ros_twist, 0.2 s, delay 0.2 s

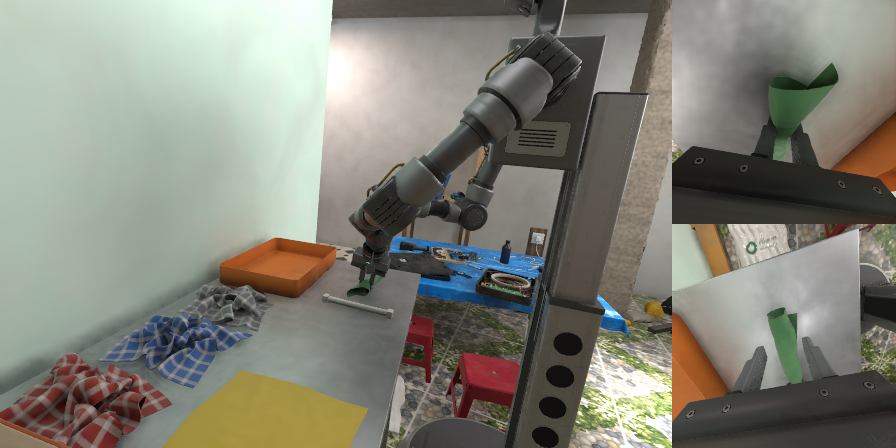R 437 -118 91, -1 0 -100, -100 -4 1, 50. L 433 22 21, 18 -31 -93, 98 4 17, 20. Base. Camera 143 1082 452, 35 -91 -21, -92 -38 8

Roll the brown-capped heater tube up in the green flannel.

right_twist: {linear: {x: 0.037, y: 0.027, z: -0.084}, angular: {x: -0.03, y: 0.61, z: 0.00}}
right_gripper: {position: 0.050}
left_twist: {linear: {x: 0.000, y: 0.000, z: 0.000}, angular: {x: 0.00, y: 0.00, z: 0.00}}
left_gripper: {position: 0.018}
cmd_vel: {linear: {x: 0.000, y: 0.000}, angular: {z: 0.00}}
